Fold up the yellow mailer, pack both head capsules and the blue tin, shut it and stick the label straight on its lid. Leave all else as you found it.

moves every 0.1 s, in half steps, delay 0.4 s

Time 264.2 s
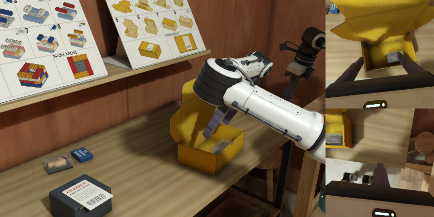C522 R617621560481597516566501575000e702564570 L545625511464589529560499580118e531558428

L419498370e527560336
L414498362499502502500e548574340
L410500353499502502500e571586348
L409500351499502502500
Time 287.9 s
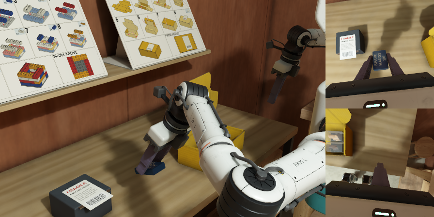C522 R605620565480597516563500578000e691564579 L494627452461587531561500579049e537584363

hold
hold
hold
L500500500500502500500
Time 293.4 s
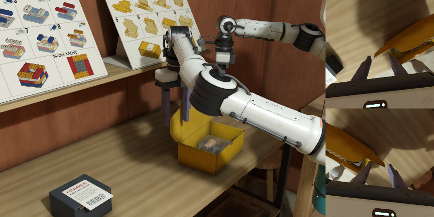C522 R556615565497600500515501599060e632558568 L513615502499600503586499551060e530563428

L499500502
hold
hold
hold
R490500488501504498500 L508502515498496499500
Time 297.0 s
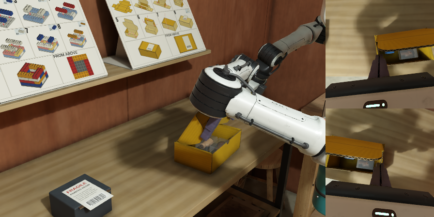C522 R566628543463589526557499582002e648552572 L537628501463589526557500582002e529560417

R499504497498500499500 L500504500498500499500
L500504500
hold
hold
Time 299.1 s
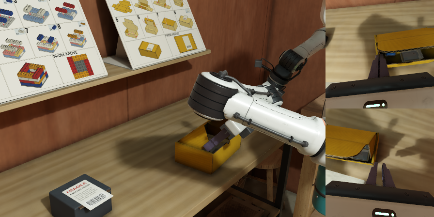C522 R581630548460590517554508584016e669557579 L539635500447576537557499582002e529562420

R412490513474482493540
R397496477483478498540e377500481
R401500452494480499540e384496471
R415502442501486498540e405496466
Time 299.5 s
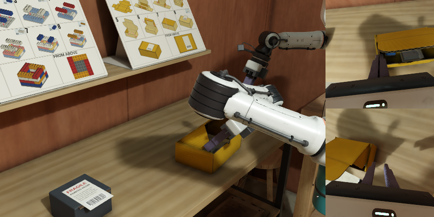C522 R571623567466592480545534583051e666565581 L539635500446576537557500582002e529562420

R423508435507488499540e416496463
R424514429509488500532e419498457
R426518422509488500500e420500451
R431522421507490499500e424504447
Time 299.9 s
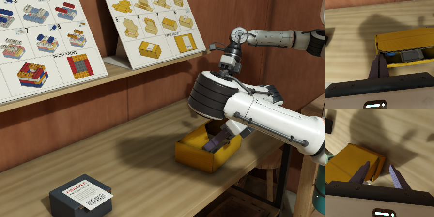C522 R553622562473590465534543584081e646565577 L539635500446576537557500582002e529562420

R443520432506492501500e439506452
R461516450504494500500e454508462
R479508475502496501500e479502480
Re496498495
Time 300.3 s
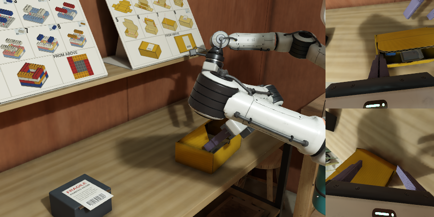C522 R536625546477592467526538589128e627565567 L539635500446576537557500582002e529562420

hold
hold
R506526501
R511550501497500501500
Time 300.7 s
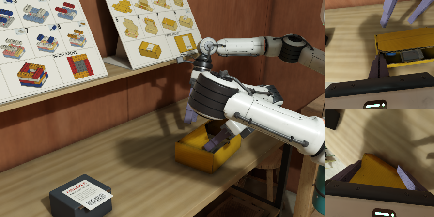C522 R527628534479593469521535591128e616566558 L539635500447576537557500582002e529562420

R512544499496500503500
R511522497495500504500
R506508497496500503500
L498502499499500497514
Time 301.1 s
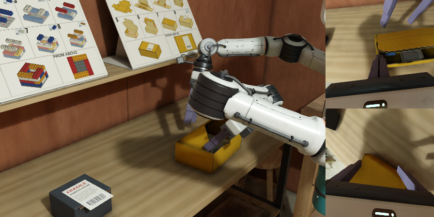C522 R528630535479593469521535591128e617567560 L539635500447576537557500582002e529562420

hold
hold
hold
L504500497497500496500
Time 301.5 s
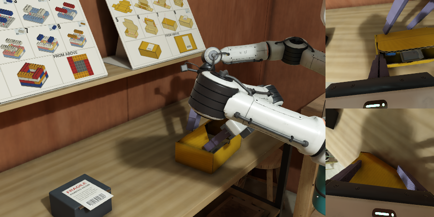C522 R529636535476591466521539590128e620570564 L539635500446576537557500582002e529562420

L525494482491500491500
L546490463488502480484e502478474
L551498455496512455500e493500406
L549508454508522434500e483546342
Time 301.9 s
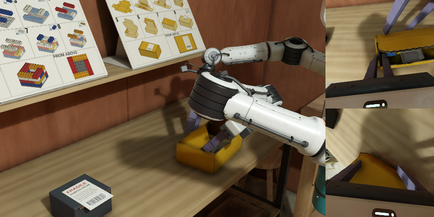C522 R530636534476591466521539590128e620570564 L539635500447577537557500582016e529562419

L546530472517526421500e489590345
L545564505523524413500e496612383
L515566531523514422500
L470538541516504443500
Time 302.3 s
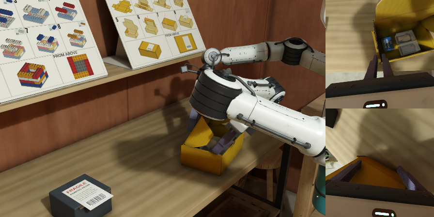C522 R530636535477591466521539590128e620570564 L548634494464587535559493580008e529561410

R501502498504500497500 L460514533509502466500
R506514492512498490500 L471504521
R509522487517494484500
R507520488519494485500
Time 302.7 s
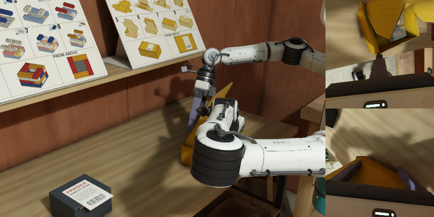C522 R530636534477591466521539590128e620570564 L555645493524583550552446565000e527582386

R504518493518496487500
R503520495515496488500
R500522496515498490500 L494490481496498503500
R499526497514498491500 L495472441486498506500
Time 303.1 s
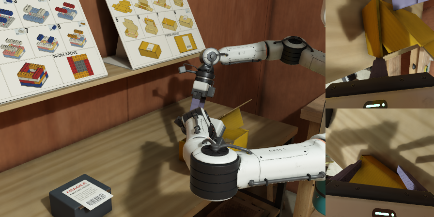C522 R529637534481595474524530592128e616568559 L551646497538576552544435562000e527587387

R498522499 L499470434484500505500
R498516499506500497500 L498486465490500502500
hold
hold
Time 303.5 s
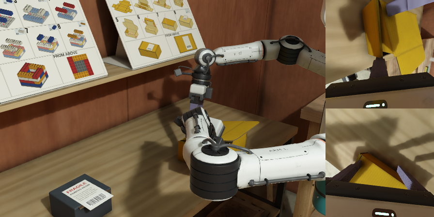C522 R530639533488597481524521595128e612567554 L550646496537577552544436563000e527586386

L500500500
L502480488495506502500
L508446463484512501500e501468507
L520422470481512497500e499456515
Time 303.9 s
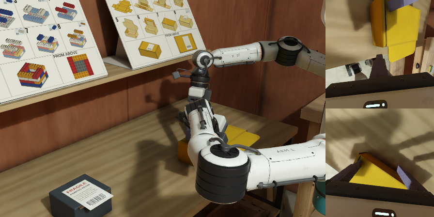C522 R530640533490598484524518595128e611568553 L550642487535582546545442568000e529584381

L536418501486508493500e493460535
L548436537492504494500e488466557
L558466566497500496500e488468575
L564490581499500497500e490472587
